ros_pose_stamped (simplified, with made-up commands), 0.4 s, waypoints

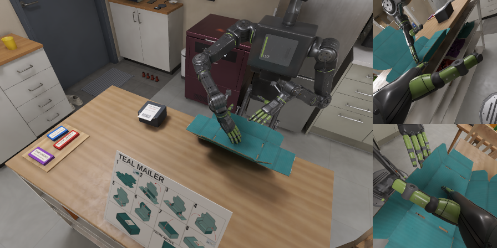R 488 -101 879, -17 -35 -92, -3 94 -35, 96, tips 123 19 41, 27 144 97, 3 155 100, -18 145 97, -38 123 85. L 281 64 861, 5 -4 -100, -85 52 -6, 96, tips 123 -19 41, 27 -143 97, 4 -154 102, -18 -143 99, -40 -123 86. Base. Camera 1264 99 1702, -62 -33 -71, -50 87 3
right_pose: {position: {x: 0.4876, y: -0.1013, z: 0.8791}, orientation: {x: -0.003, y: -0.980, z: 0.177, w: 0.088}}
right_gripper: {position: 0.0960}
right_thumb: {thumb_x: 0.1232, thumb_y: 0.0190, thumb_z: 0.0412}
right_index: {index_x: 0.0266, index_y: 0.1440, index_z: 0.0966}
right_middle: {middle_x: 0.0032, middle_y: 0.1552, middle_z: 0.0997}
right_ring: {ring_x: -0.0177, ring_y: 0.1449, ring_z: 0.0975}
right_little: {little_x: -0.0383, little_y: 0.1231, little_z: 0.0845}
left_pose: {position: {x: 0.2806, y: 0.0636, z: 0.8614}, orientation: {x: -0.487, y: 0.873, z: -0.031, w: 0.010}}
left_gripper: {position: 0.0960}
left_thumb: {thumb_x: 0.1233, thumb_y: -0.0189, thumb_z: 0.0411}
left_index: {index_x: 0.0271, index_y: -0.1434, index_z: 0.0969}
left_middle: {middle_x: 0.0042, middle_y: -0.1535, middle_z: 0.1019}
left_ring: {ring_x: -0.0178, ring_y: -0.1430, ring_z: 0.0987}
left_little: {little_x: -0.0398, little_y: -0.1228, little_z: 0.0857}
base: {forward: 0.0000, left: 0.0000, turn_left: 0.000}

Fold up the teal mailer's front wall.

right_pose: {position: {x: 0.4852, y: -0.1047, z: 0.8718}, orientation: {x: -0.003, y: -0.975, z: 0.203, w: 0.094}}
right_index: {index_x: 0.0265, index_y: 0.1440, index_z: 0.0966}
right_middle: {middle_x: 0.0109, middle_y: 0.1438, middle_z: 0.1117}
right_ring: {ring_x: -0.0177, ring_y: 0.1452, ring_z: 0.0972}
right_little: {little_x: -0.0383, little_y: 0.1230, little_z: 0.0846}
left_pose: {position: {x: 0.3330, y: 0.0661, z: 0.8942}, orientation: {x: -0.484, y: 0.874, z: 0.042, w: -0.029}}
left_thumb: {thumb_x: 0.1238, thumb_y: -0.0189, thumb_z: 0.0412}
left_index: {index_x: 0.0274, index_y: -0.1441, index_z: 0.0963}
left_middle: {middle_x: 0.0043, middle_y: -0.1529, middle_z: 0.1023}
left_ring: {ring_x: -0.0182, ring_y: -0.1491, ring_z: 0.0925}
left_little: {little_x: -0.0433, little_y: -0.1286, little_z: 0.0767}
